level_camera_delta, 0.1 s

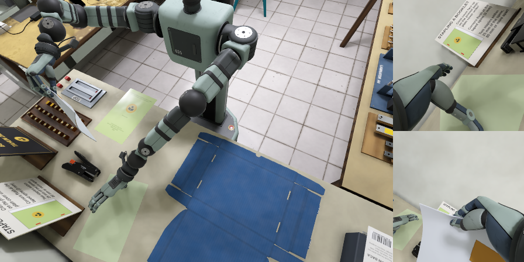R -485 454 402, 15 81 -57, -43 -47 -77, 0, tips 11 34 105, 16 45 106, 4 45 106, -10 45 101. L -392 774 143, -35 86 -37, 60 51 62, 81, tips 13 31 89, 18 -110 90, 4 -111 91, -11 -111 88. Base. Camera 1606, -6 87 48, 100 6 0

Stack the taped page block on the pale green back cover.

R500499500500500500500t503523490i501486494m500492496r500500500 L516504527499500501500t501501499m500500500r500500500 B500500500
